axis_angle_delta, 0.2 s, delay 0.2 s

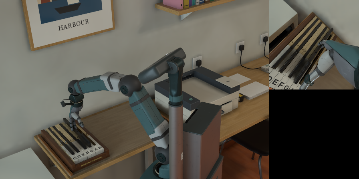R 578 -22 115, -47 29 -83, 73 -40 -55, 96, tips 15 -36 106, 23 130 107, 3 130 108. Base. Camera -565 1290 1233, 46 -76 -47, -87 -49 -5

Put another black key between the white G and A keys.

position: 0.0 0.0 -0.2; rotation: 0.03 -0.30 0.95 0.3; thumb: 0.1 0.0 0.0; index: -2.5 -0.3 -0.3; middle: 2.5 -0.2 -0.2
base: 0.0 0.0 0.0
